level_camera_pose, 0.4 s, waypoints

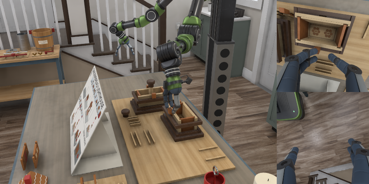R -143 714 2218, 0 100 0, -100 0 -2, 126, tips 0 -75 146, 12 74 147, -12 74 147. L 120 561 987, -3 99 11, 31 11 -95, 27, tips 0 23 145, 12 -22 146, -12 -21 147. Base. Camera 699, -2 44 90, 100 4 0
R464678804500600500400500498126t500500500i500500500m500500500 L530640497497599511531511405027t500500500i500500500m500500500 B500500500

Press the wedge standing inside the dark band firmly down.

R464679805500600500400500498126 L531644497496599510531511406027t500499500i500500501m500499500
